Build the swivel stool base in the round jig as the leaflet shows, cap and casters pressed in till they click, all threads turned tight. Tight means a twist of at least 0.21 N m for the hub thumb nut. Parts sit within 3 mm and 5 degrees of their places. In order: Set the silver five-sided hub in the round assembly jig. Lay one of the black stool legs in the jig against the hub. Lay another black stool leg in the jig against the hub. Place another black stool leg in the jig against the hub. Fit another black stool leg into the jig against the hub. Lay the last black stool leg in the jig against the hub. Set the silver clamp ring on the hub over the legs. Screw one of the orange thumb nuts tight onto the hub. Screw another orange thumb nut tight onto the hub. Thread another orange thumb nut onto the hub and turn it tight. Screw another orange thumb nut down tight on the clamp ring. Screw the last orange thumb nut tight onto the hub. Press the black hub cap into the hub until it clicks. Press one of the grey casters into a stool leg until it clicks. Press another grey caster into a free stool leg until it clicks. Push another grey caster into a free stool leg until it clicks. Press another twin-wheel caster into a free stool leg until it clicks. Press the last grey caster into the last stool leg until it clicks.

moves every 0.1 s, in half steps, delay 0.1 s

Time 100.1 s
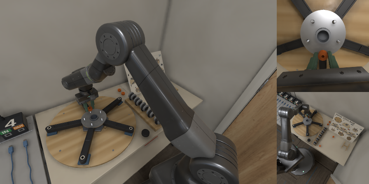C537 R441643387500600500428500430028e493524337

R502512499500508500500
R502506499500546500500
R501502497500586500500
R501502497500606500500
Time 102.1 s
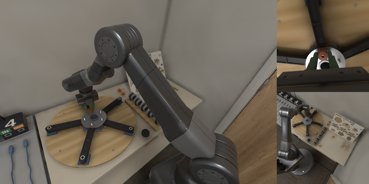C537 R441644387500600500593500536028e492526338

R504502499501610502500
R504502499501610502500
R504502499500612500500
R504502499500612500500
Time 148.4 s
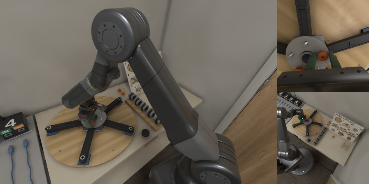C537 R449646364500600500480500402037e495516326

R502498499500492500500
R502498499500452500500
R502498499500410500500
R502498499500390500500
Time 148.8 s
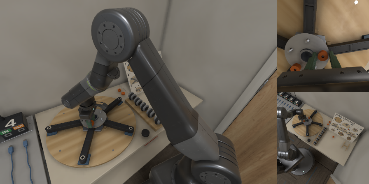C537 R449646364501600500525500403037e495516326

R502498499500386500500
R502498499500386500500
R502498499500388500500
R502498499500388500500
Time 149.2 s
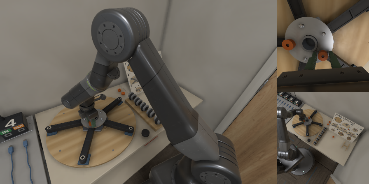C537 R449646364500600501584500446037e495516326

R502498499498386501500
R504498499498386501500
R504498499500386500500
R502498499500386500500
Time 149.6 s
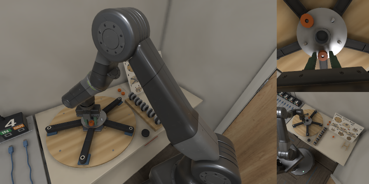C537 R449646364500600500592500538037e495516326

R502498499500386500500
R502500499500386500500
R502498499500386500500
R502498499500386500500
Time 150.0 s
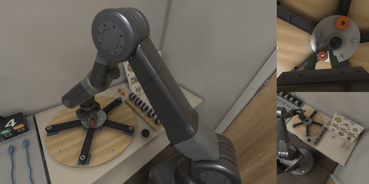C537 R449646364500600500531500595037e495516326

R502498499500388500500
R502498499500388500500
R501498497500386500500
R502498499501386502500
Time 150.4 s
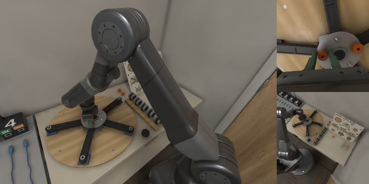C537 R449646364500600500459500591037e495516326

R502498499501386502500
R504498499500386500500
R504498499500394500478
R502498499500434500500
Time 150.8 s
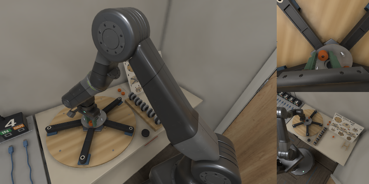C537 R449646364500600500405500530037e495516326

hold
R502500499500496500500
hold
hold
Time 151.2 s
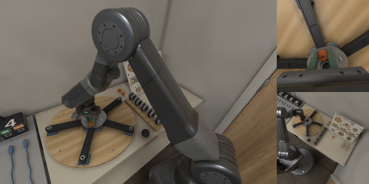C537 R449646364500600500402500520027e495516326

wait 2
R502500499500544500500
R502500499500590500500
R502500499500606500500
R502500499500606500500
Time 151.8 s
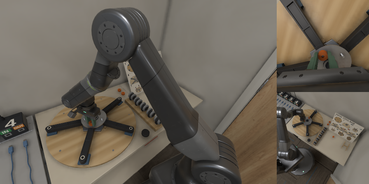C537 R449646364500600500419500559027e495516326

R502500499500606500500
R502500499500606500500
R502500499500604500500
R502500499500604500500
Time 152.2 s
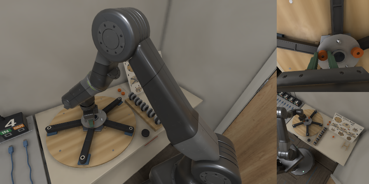C537 R449646364500600500485500599027e495516326

R502500499500606500500
R502500499500606500500
R502500499500606500500
R502500499500606500500
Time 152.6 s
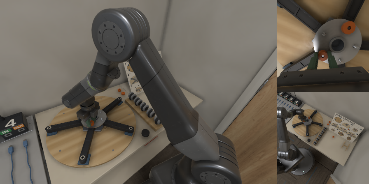C537 R449646364500600500560500580027e495516326

R502500499500606500500
R502500499500600500500
R502500499500578500500
R502500499500554500500
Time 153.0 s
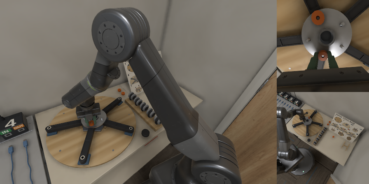C537 R449646364500600500599500512027e495516326

R502500499500542500500
R502500499500538500500
R502500499500530500500
R502500499500520500500
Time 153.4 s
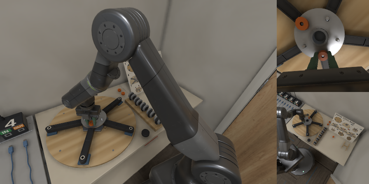C537 R449646364500600500599500485027e495516326

R502500499500516500500
R502500499500516500500
R502500499500514500500
R502500499500514500500
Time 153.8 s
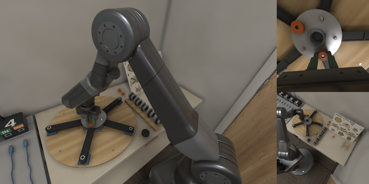C537 R449646364500600500597500476027e495516326

R502500499500516500500
R502498499500498500500
hold
hold
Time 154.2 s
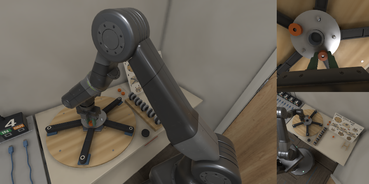C537 R449646364500600500596500473027e495516326

hold
hold
R502498499500498500510
hold
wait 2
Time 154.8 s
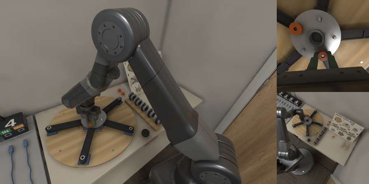C537 R449646364500600500596500473037e495516326

R502496499
R502482499
R504468501
R513462508501496502500
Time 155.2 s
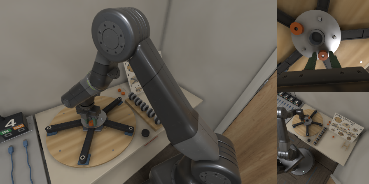C537 R449642364500600500596500474037e497514325

R526462521500490500500
R548466543500484500500
R568472564500480500505
R582478576500478500500
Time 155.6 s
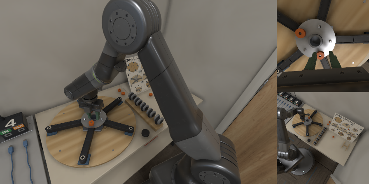C537 R459635373500600500599500485037e505509329

R589484582500476500500
R589488584500476500500
R589490584502476499500
R591494583502474499500
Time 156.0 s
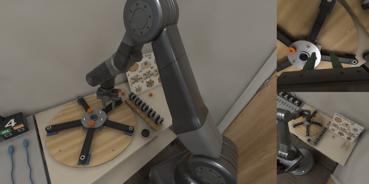C537 R475633389500600500600500500042e514507339

R592498585500474500500
R592500585500474500500
R590502586502474499500
R589502584502474499500
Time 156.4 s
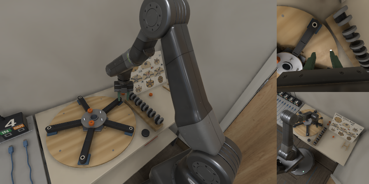C537 R495633408499600499598501520042e523509350

R589506584502476499500
R589508584502476499500
R589510584502474499500
R589516584499474498500
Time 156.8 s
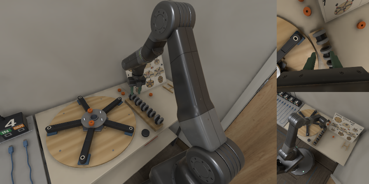C537 R514634427499600500592501538042e532514362

R589520582500476500500
R586526581502476499500
R583532578502476499500
R568542564502478499500
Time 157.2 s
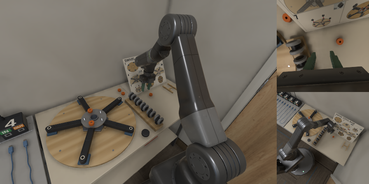C537 R535641447499600499582501557042e541524375

R549548547502482499500
R527544525502488499500
R509534508502494499500
R500518500
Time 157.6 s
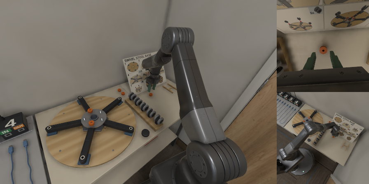C537 R542650454499600500576501564042e544532383

hold
R499498498500500500500
hold
R499500498
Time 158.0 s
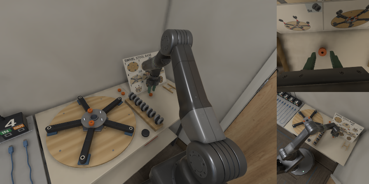C537 R542651454500600500576500565042e544533383

R500514494
R502528493
R501534496
R501530497500502500473
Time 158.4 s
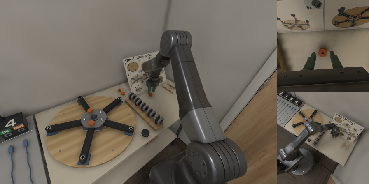C537 R543656454500600500576500565042e544536384

R499518498
R499504498
hold
hold
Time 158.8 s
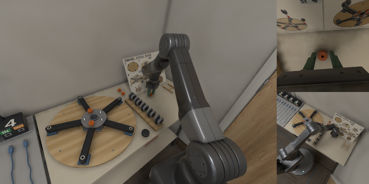C537 R543659454500600500577500564035e543537385

hold
R499496498
R499484498500496500500
R499466496500488500500
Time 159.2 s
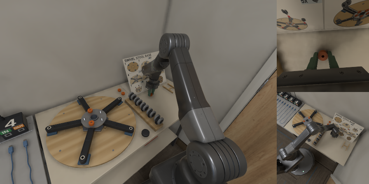C537 R542658453500600500576500565028e543536385

R490446489502468499500
R476434478500448500500
R454430463499432498500
R435432450499420498500
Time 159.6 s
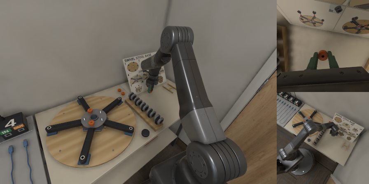C537 R537645449500600500548500588028e541527378

R420442438500412500500
R414452432500410500500
R410464431500412500500
R409470429498412501500
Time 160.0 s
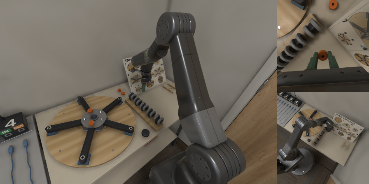C537 R516634433500600501475500597028e533516365

R408476427498410501500
R406482428500410500500
R406486428500412500500
R406488428500412500500
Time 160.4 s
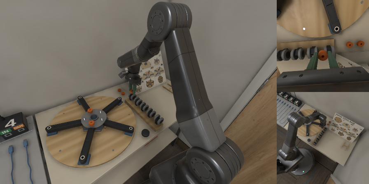C537 R496630418501600500420500560028e524511354

R408494427498410501500
R406498428499410503500
R406502428499412503500
R408504427500412500500
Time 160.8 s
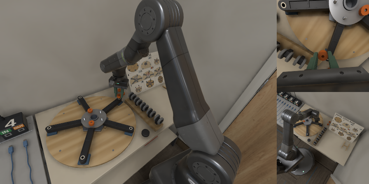C537 R475630402500600500400500496028e515510345

R411510430500414500500
R417516435499418503500
R434524448499432503500
R454528463500448500500
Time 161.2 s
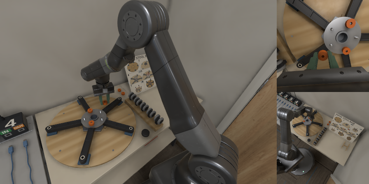C537 R458635389500600500418500443028e505513338

R476528478500468500500
R491526491501484502500
R501514497501494502500
R504504499
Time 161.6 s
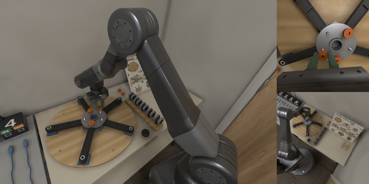C537 R456639387500600500425500434028e501516338

hold
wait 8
R502506499
R504514499
R504516501
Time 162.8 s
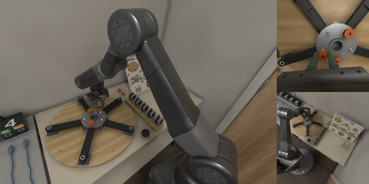C537 R456641387500600500425500434028e500517338

R503514501
R502512499
R501510497498508501500
R502506499500546500500
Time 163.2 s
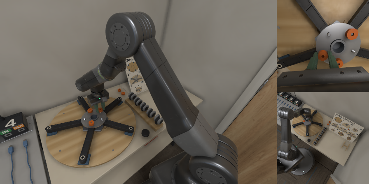C537 R456644387500600500424500435028e499519339

R502502499500586500500
R502500499500606500500
R502500499500610500500
R502500499500612500500
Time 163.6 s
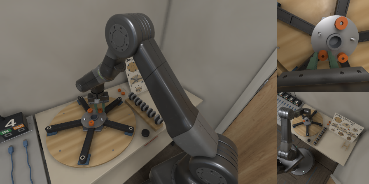C537 R456644387500600500400500492028e499519339

R502500499500612500500
R503500501500610500500
R503500501500610500500
R503500501500610500500
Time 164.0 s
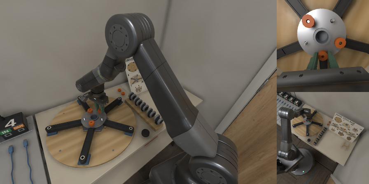C537 R456644387500600500427500569028e499519339

R503500501500610500500
R503500501500610500500
R503500501500610500500
R503500501500610500500
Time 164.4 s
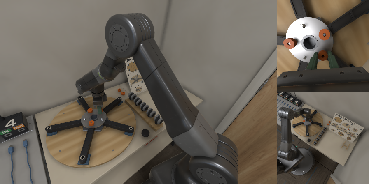C537 R456644387500600500512500599028e499519339

R503500501500610500500
R504500501500610500500
R504502501500610500500
R504502501500610500500
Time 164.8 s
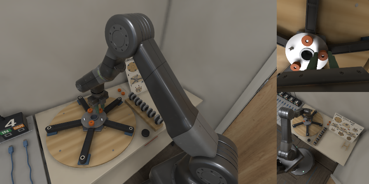C537 R456645388500600500575500566028e499519339

R504502501500610500500
R504502499500610500500
R504502499500610500500
R504502499500610500500
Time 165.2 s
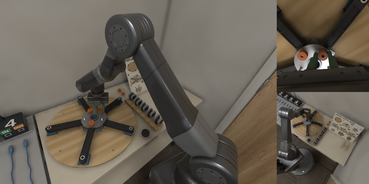C537 R456645388500600500599500490028e499519339

R504502499500610500500
R504502499500610500500
R504502499500610500500
R504502499500610500500
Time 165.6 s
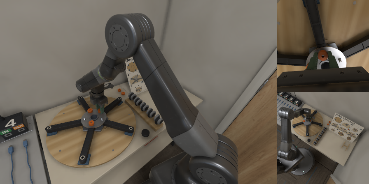C537 R456645388500600500560500420028e499519339

R502502499500610500500
R502502499500610500500
R502502499500602500500
R502502499500564500500
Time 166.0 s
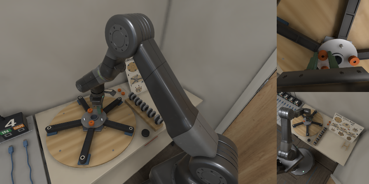C537 R456645387500600500474500404028e499519339

R502502499500524500500
hold
hold
R502498499500500500500
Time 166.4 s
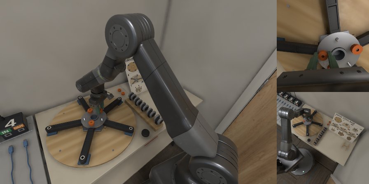C537 R456645387500600500463500407028e499519339

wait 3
R502498499500500500510
R502498499500500500508
hold
hold
R502498499500496500500
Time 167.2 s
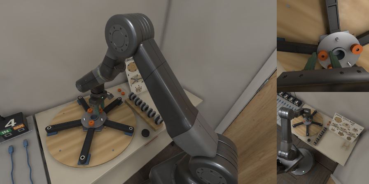C537 R456645387500600500463500407036e499519339

R502500499500460500500
R504502499500414500500
R504500499500392500500
R503498501500388500500
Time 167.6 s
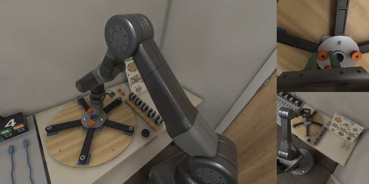C537 R456645387501600500515500401036e499519339

R503498501500386500500
R502498499498386501500
R502498499498386501500
R502498499501386502500
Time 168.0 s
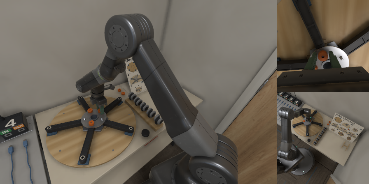C537 R456645388501600500578499438036e499519340

R502498499501386502500
R502498499500386500500
R502500499500388500500
R502498499500388500500
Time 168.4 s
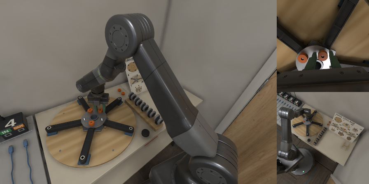C537 R456645388500600500596500529036e499519340

R502498499500386500500
R502498499500386500500
R502498499500386500500
R502498499500386500500
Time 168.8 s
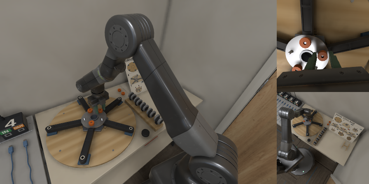C537 R456645388500600500541500591036e499519340

R501498497500386500500
R501498497500386500500
R502498499500386500500
R502498499500386500500
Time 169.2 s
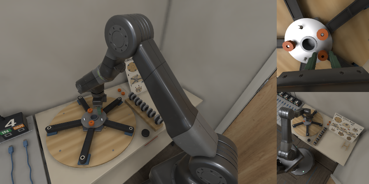C537 R456645387500600500468500595036e499520339

R504498499501388502500
R504498499501390502478
R502498499500424500500
R502498499500470500500
